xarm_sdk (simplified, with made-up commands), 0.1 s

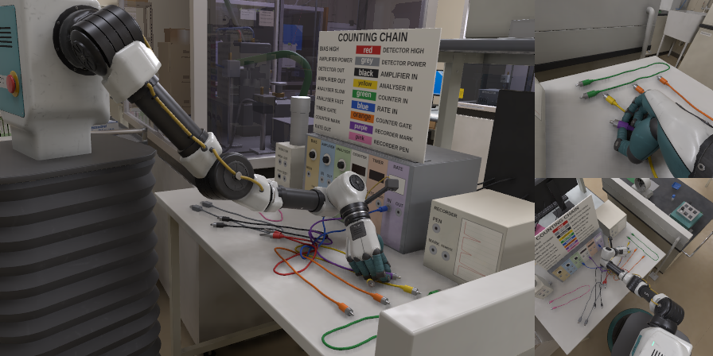R 434 -554 800, 23 -47 -85, -90 -44 0, 3, tips 18 32 107, 18 57 109, 6 43 74, -10 40 65, -21 39 59. Base. Camera -395 -961 1266, 70 66 -27, 69 -72 3
arm.set_servo_cartesian([433.9, -553.9, 799.6, 179.9, -31.8, -63.8])
arm.set_gripper_position(22)
arm.move_thumb(17.6, 32.5, 107.1)
arm.move_index(18.2, 57.0, 109.3)
arm.move_middle(6.2, 43.0, 73.7)
arm.move_ring(-9.9, 39.9, 65.0)
arm.move_little(-21.4, 38.6, 59.3)
base.move(0.0, 0.0, 0.0)

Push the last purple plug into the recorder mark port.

arm.set_servo_cartesian([433.8, -553.6, 794.9, 180.1, -32.1, -63.7])
arm.set_gripper_position(0)
arm.move_thumb(18.6, 44.5, 101.1)
arm.move_index(21.2, 44.0, 101.3)
arm.move_middle(6.2, 43.0, 70.7)
arm.move_ring(-9.9, 40.9, 63.0)
arm.move_little(-20.4, 39.6, 57.3)
base.move(-0.1, 0.2, 0.0)
